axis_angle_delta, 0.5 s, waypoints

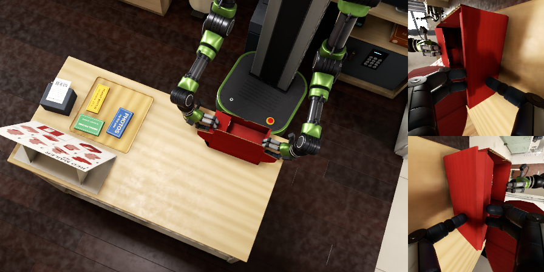R 563 -38 836, -10 84 -53, -18 51 84, 28, tips 0 -23 128, 12 24 130, -12 22 130. L 524 193 827, 21 -83 -52, 0 53 -85, 29, tips 0 24 130, 12 -23 130, -12 -22 129. Base. Camera 1128 228 2548, -28 -16 -95, -52 85 1

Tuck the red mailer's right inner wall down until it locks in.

right position: 0.1 0.0 -1.9; rotation: 0.98 0.19 -0.04 0.4; gripper: 1.7; thumb: 0.0 0.1 0.0; index: 0.0 0.0 0.0; middle: 0.0 -0.2 -0.1
left position: -0.2 0.0 -0.8; rotation: -0.65 0.73 -0.20 0.2; gripper: 1.5; thumb: 0.0 0.0 -0.1; index: 0.0 1.5 -0.4; middle: 0.0 0.5 0.0
base: 0.0 0.0 0.0
